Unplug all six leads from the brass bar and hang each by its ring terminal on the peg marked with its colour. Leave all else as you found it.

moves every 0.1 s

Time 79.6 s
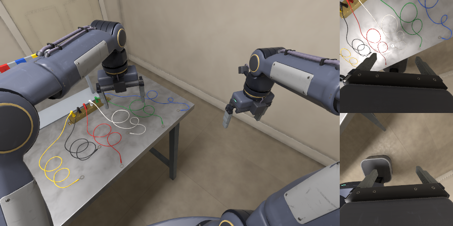C548 R561621347500600500597500525110e570537274 L462611360500600500597500525110e441545284

R499499499 L499499499
R500497499 L500497499
R500492499e500493501 L500492499e500493501
R500485499e500485501 L500485499e500485500
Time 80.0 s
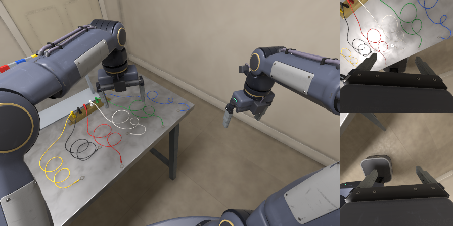C548 R561621347500600500597500525110e570538274 L462610360500600500597500525110e441546284

R499477499e500479501 L499478499e500479500
R499473499e500478499 L499473498e500478500
R499472499e500478499 L499472499e500478500
R500476498e500478500 L500476499e500479500
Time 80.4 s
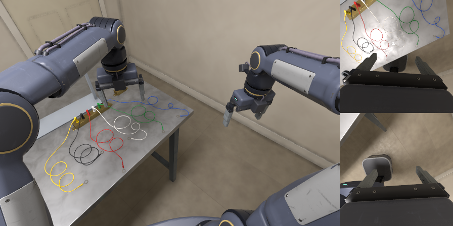C548 R561619347500600500597500525110e570538273 L462609360500600500597500525110e441546284

R500478499e500478501 L500479499e500479501
R499477499e500478501 L499478498e500478500
R499477499e500478501 L499477499e500478500
R500477498e500478500 L499477499e500478500
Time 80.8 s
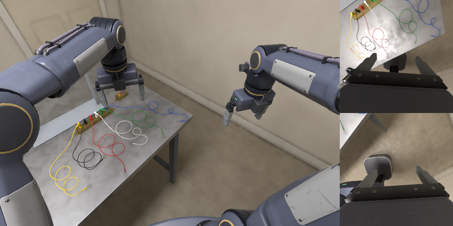C548 R561620347500600500597500525110e570538273 L462609360500600500597500525110e441546284

R500478499e500478501 L500477499e500478501
R499478499e500478501 L499478498e500478500
R499478499e500478501 L499478499e500478500
R499481498e500478502 L499482499e500478501
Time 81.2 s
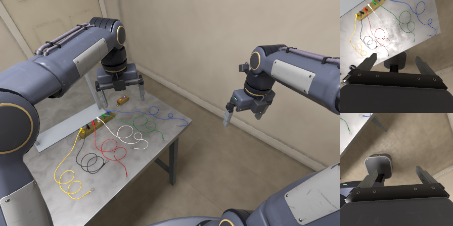C548 R561620347500600500597500525110e570538273 L462609360500600500597500525110e441546284

R500487499e499482503 L500488499e500483501
R500495499 L500495498
hold
hold
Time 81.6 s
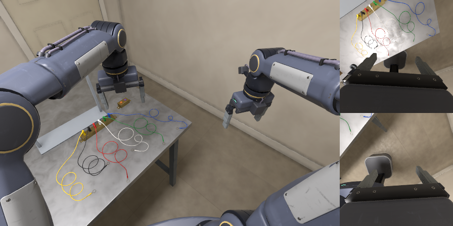C548 R561622347500600500597500525110e570537274 L462611360500600500597500525110e441545284

hold
hold
L486505502502500502460
L472512506503499504460
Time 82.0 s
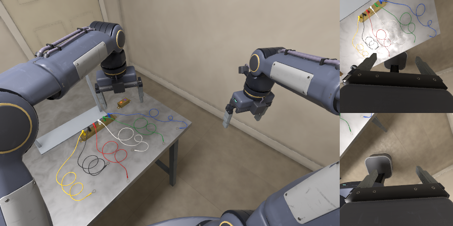C548 R561621347500600500597500525110e570537274 L459612360498600501597501525110e441545284

L456520509504499505460
L450524512504499505500
L444528513504499505460
L447528512504499505460
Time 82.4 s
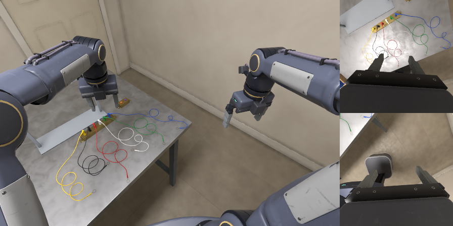C548 R561621347500600500597500525110e570537274 L439623366491599506596507527069e436547286

L447529511505499505460
L448531511505500504460
L450533512504500504469
L451536512504499504500
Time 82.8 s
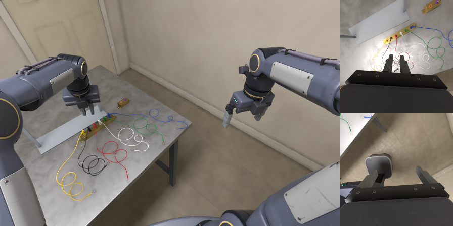C548 R561621347500600500597500525110e570537274 L418636371485598512595511528016e429551290

L455540511505499504500
L458541509506499504500
L472537505505500503500
L484530502504500502500
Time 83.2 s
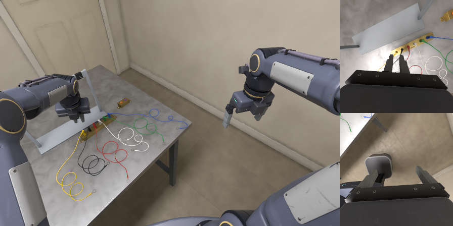C548 R561621347500600500597500525110e570537274 L403652375481596518595513529016e424558295

L495516501
hold
hold
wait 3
L500498498
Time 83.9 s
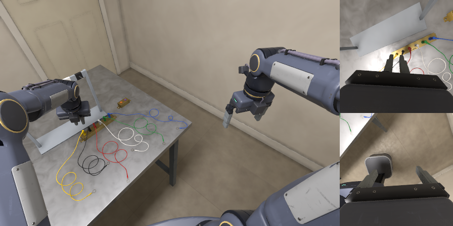C548 R561621347500600500597500525110e570537274 L402655375480596519594513530016e424559297

hold
hold
hold
L498504498500516497500
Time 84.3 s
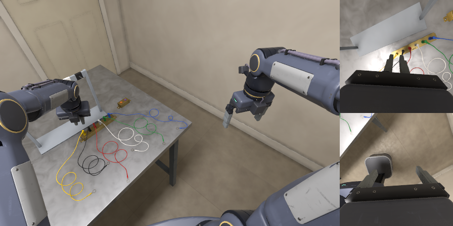C548 R561621347500600500597500525110e570537274 L402655375481596520595513528016e424559296

L497510497499533494500
L495513496499541492500
L497514496500539492500
L497514496500534493500
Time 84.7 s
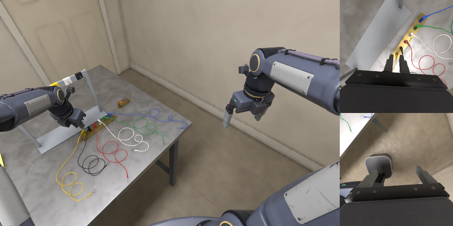C548 R561621347500600500597500525110e570537274 L401661374503597523597503474016e408563293

L498514496500526495500
L500514497500515497500
L500515498
L501517499501501500500
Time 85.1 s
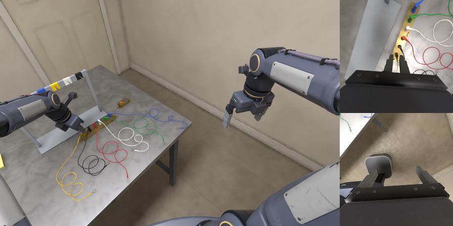C548 R561621347500600500597500525110e570537274 L401667373511597522590500457016e401569293

L500516499501500500484
L500510499500500500500
hold
hold
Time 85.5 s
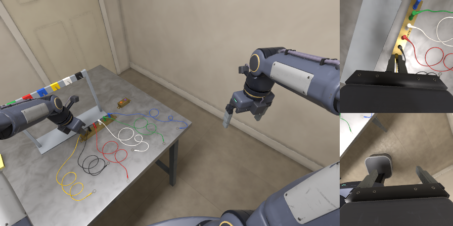C548 R561621347500600500597500525110e570537274 L401671373511597522590500457008e401572294

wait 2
L499492499
L499484499
L499477500501499501500
L497476502502497502500
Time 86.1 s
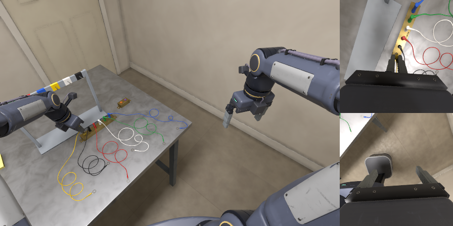C548 R561621347500600500597500525110e570537273 L400665373510597522591500458008e401569293

L490487509507486505500
L484498515511476508500
L483509516512473509500
L485516514511477508500
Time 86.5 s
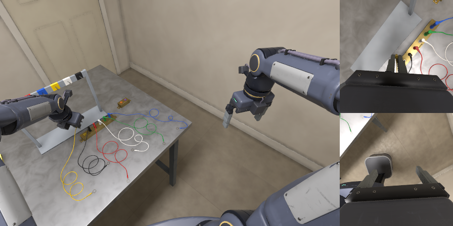C548 R561621347500600500597500525110e570537274 L394666379491593536598514488008e408565294

L489519509508485505500
L494517504505491503510
L497510500
hold
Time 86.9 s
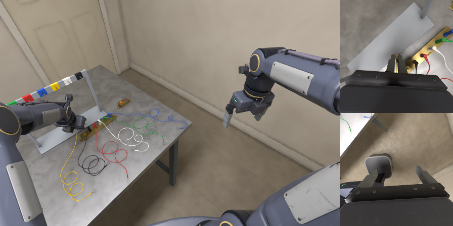C548 R561621347500600500597500525110e570537274 L392671381484590540598518500008e414567299

L499501499
hold
hold
hold
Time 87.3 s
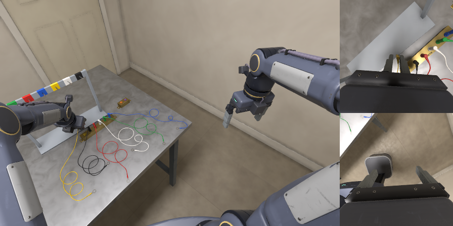C548 R561621347500600500597500525110e570537274 L392672381484590540598518500018e414567299

hold
hold
L502485498499499500500
L505472498497498498500
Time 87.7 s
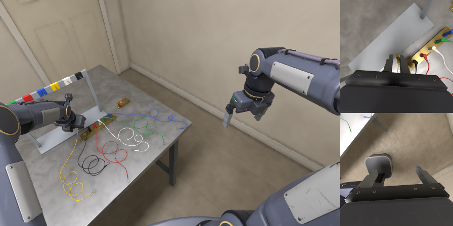C548 R561621347500600500597500525110e570537273 L392668381483591539598518501018e414566299

L512471497493494495500
L519484495489490492500
L524493495487488490500
L525498495486488489500
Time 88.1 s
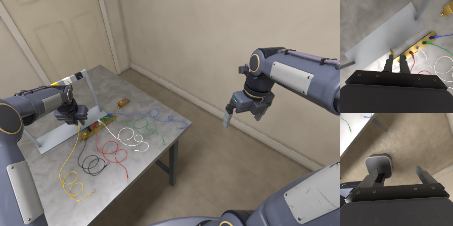C548 R561621347500600500597500525110e570537274 L400662379490597522599507513018e417565299

L522503495487490490500
L516507495491492493500
L509512496495496496500
L503515498498499498500
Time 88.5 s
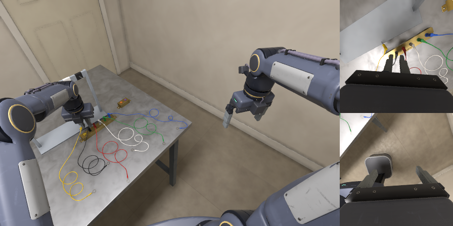C548 R561621347500600500597500525110e570537273 L406666378497599510598501521018e418570303

L500516499
L500516499500500500482
L500510499
hold
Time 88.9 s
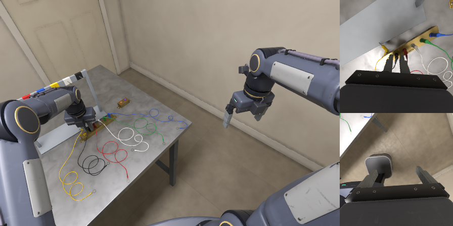C548 R561621347500600500597500525110e570537273 L406671378498599510598500521018e418573305

hold
hold
hold
hold
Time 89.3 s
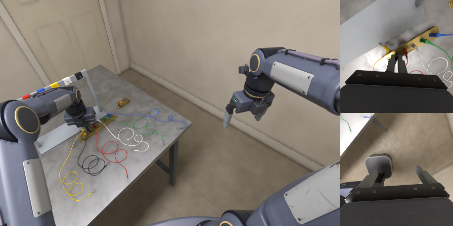C548 R561621347500600500597500525110e570537273 L406671378498599510598500521008e418573305

hold
hold
hold
L499499499
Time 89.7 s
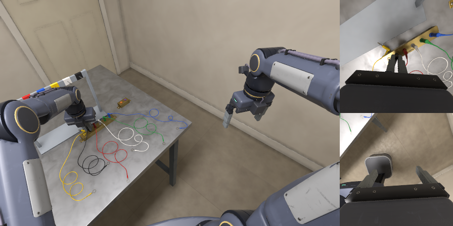C548 R561621347500600500597500525110e570537273 L406671378498599510598500521008e418573305

hold
hold
hold
hold
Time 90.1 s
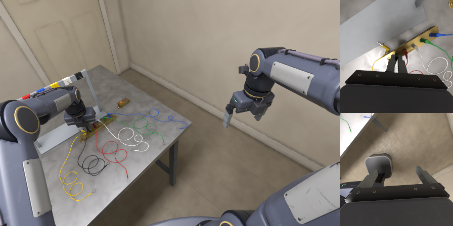C548 R561621347500600500597500525110e570537273 L406671378498599510598500521008e417573305

hold
hold
L499491499
L499483499
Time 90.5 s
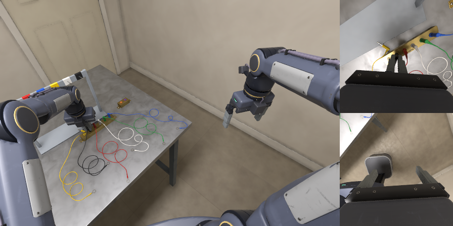C548 R561621347500600500597500525110e570537273 L406670378498600510598500521008e418573305

L499477499
L497477501502498502500
L490487508506492505500
L484497515510486509500
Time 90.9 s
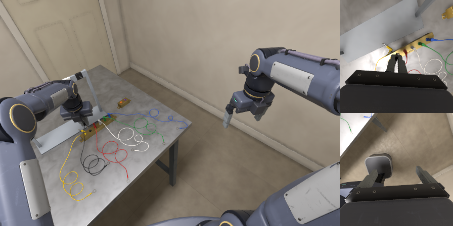C548 R561621347500600500597500525110e570537274 L403663381492599515596503528008e419569303

L482509516512485510500
L484517514511486509500
L489520508507491506500
L494517504504495504510
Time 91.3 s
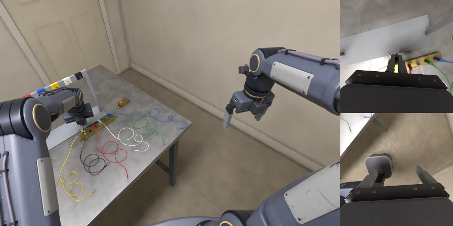C548 R561621347500600500597500525110e570537273 L397670386479595524589509545008e424571306

L498510501
hold
hold
hold
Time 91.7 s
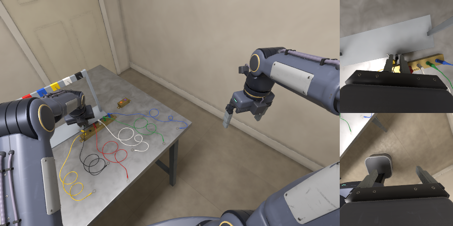C548 R561621347500600500597500525110e570537273 L397672386477594525589509546018e425573308

hold
hold
hold
hold
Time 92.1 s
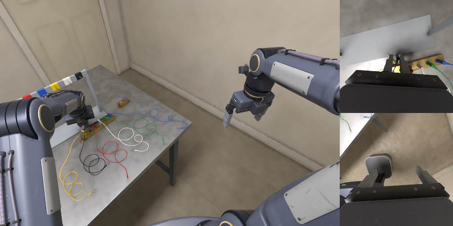C548 R561621347500600500597500525110e570537273 L397672386477594525589509545018e425573308

L501485499500499499500
L505472498499497498500
L517472497495492493500
L528483496491488487500
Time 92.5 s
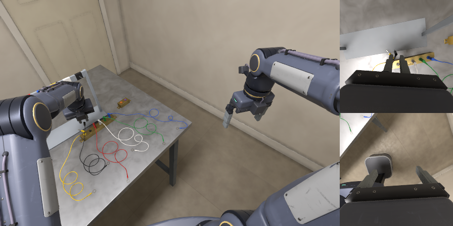C548 R561621347500600500597500525110e570537274 L402663385482596519585506552018e426569306

L530496496490487486500
L524505496492489489500
L513512497496493494500
L505515498
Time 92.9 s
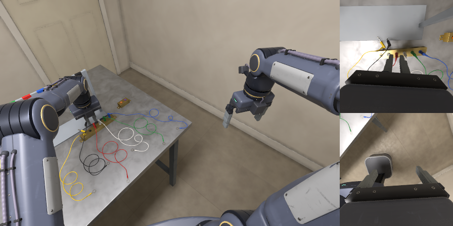C548 R561621347500600500597500525110e570537273 L410666384493599509578500562018e426574309

L500517499500500499500
L500516499500501500482
L500510499500500500500
hold
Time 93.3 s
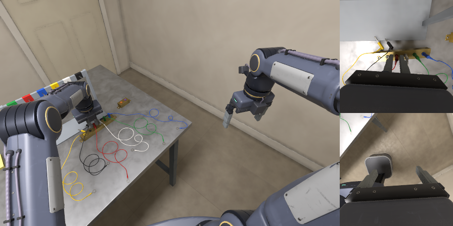C548 R561621347500600500597500525110e570537273 L410671384493599508578500562017e426577310

hold
hold
hold
hold
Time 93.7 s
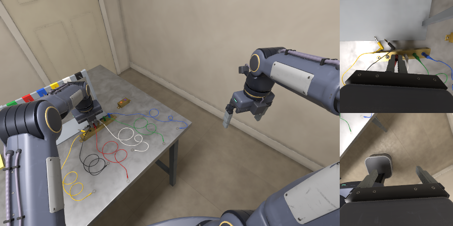C548 R561621347500600500597500525110e570537273 L410671384494599508578500562008e426577310

hold
hold
hold
hold
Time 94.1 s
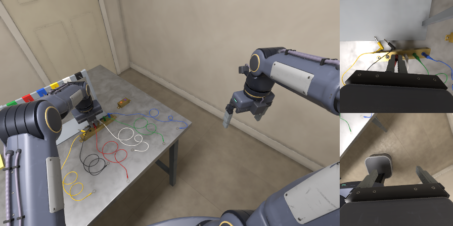C548 R561621347500600500597500525110e570537273 L410671384494599508578500562008e426577310

hold
hold
hold
hold
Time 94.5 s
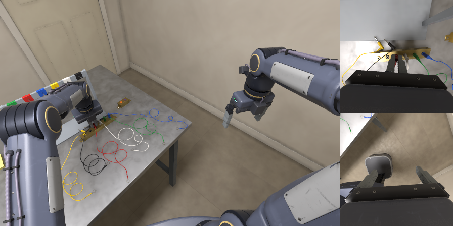C548 R561621347500600500597500525110e570537273 L410671384494599508578500562008e426577310

hold
L499491499
L499483499
L499477499
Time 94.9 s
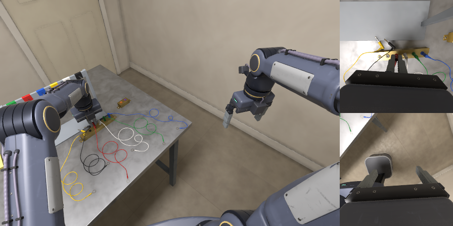C548 R561621347500600500597500525110e570537273 L410668384494599508578500562008e426576309

L497477501502500502500
L490487507505498506500
L484498513509496510500
L482510515510496511500
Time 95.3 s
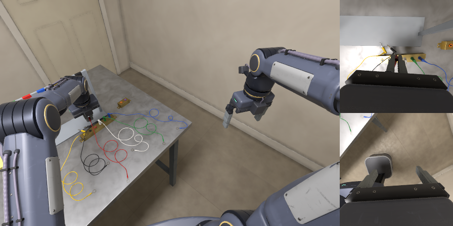C548 R561621347500600500597500525110e570537273 L405664388484597516576502565008e428573309

L485517513510496510500
L490519508507497507500
L494516504504499504510
L497508501502500501507
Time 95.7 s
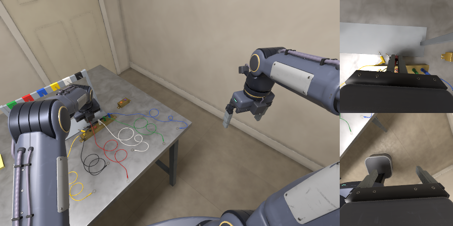C548 R561621347500600500597500525110e570537273 L402671392475594523574503568008e431577311

L499502499
L500500499500500500500
hold
hold
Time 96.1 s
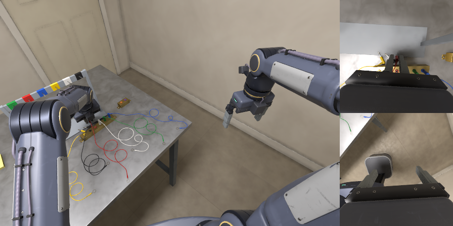C548 R561621347500600500597500525110e570537273 L402672392475594523574503568015e431577311

hold
hold
hold
hold
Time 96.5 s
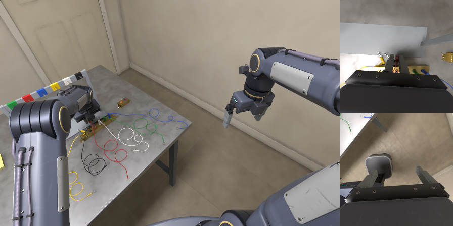C548 R561621347500600500597500525110e570537273 L402672392475594523574503568015e431577311

hold
hold
hold
hold
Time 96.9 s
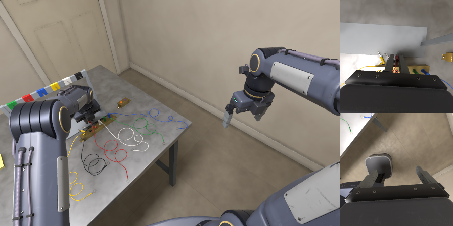C548 R561621347500600500597500525110e570537273 L402672392475594523574503568015e431577311

hold
hold
hold
hold
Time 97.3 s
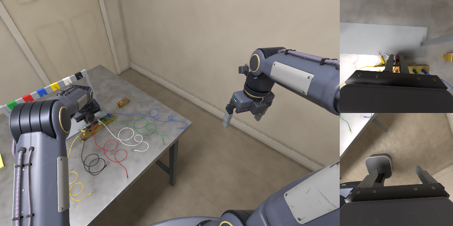C548 R561621347500600500597500525110e570537273 L402672392475594523574503568015e431577311

L502486500500497499500
L507473501500493497500
L518473506500482493500
L529483510499471489500
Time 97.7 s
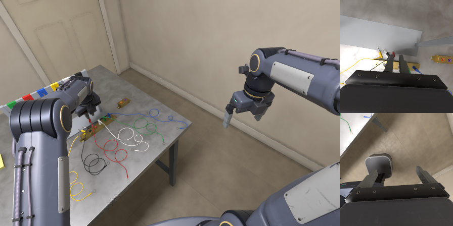C548 R561621347500600500597500525110e570537274 L407663394478596519561498579015e433575311

L537493514498464487500
L537498515498463486500
L531504512498469488500
L523507508499476491500
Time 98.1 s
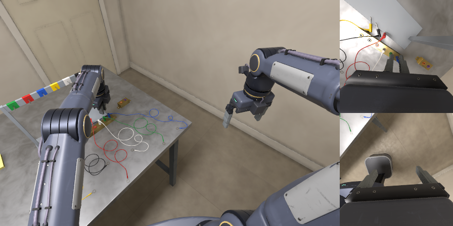C548 R561621347500600500597500525110e570537273 L421663399489599508517494598015e437589317

L513511504500487494500
L505514501500495497500
L500516499
L500516499500500500485
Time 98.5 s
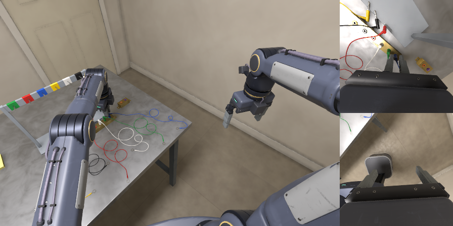C548 R561621347500600500597500525110e570537273 L423669400492599507508494599015e437596319

L499510499
hold
hold
hold
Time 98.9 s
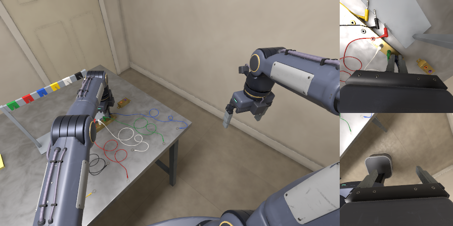C548 R561621347500600500597500525110e570537273 L423671400492599506508495600008e437598320

hold
hold
hold
hold
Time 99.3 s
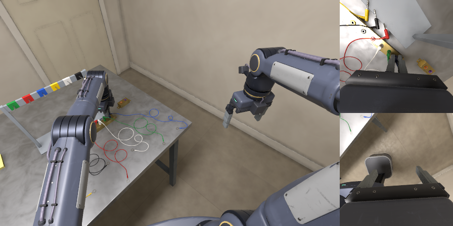C548 R561621347500600500597500525110e570537273 L423671400492599506508495600008e437599320

hold
hold
hold
hold
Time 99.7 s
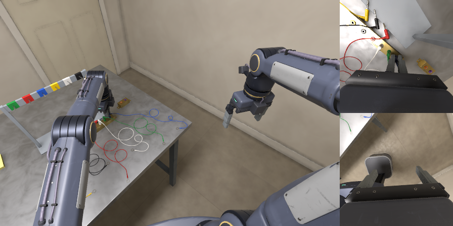C548 R561621347500600500597500525110e570537273 L423671400492599506508495600008e437599320

hold
hold
hold
L500492500
